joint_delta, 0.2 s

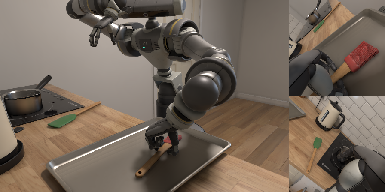R joints 142 26 -82 127 -91 97 -79, 468 5 254, 0 0 -100, 100 0 0, 81, tips 13 -10 103, 18 89 104, 3 90 105, -11 90 102, -24 88 86. L joints 91 57 -66 41 114 -91 -95, 641 487 2, 0 0 -100, -23 97 0, 14, tips 15 -20 91, 15 -56 91, 5 -37 53, -8 -34 48, -18 -34 44. Torso joints 188. Camera 1010 820 307, -66 -70 -29, -72 69 -3

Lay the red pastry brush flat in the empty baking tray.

L500500500500500500500507t499503500i499494500m500500504r500501503l500501504
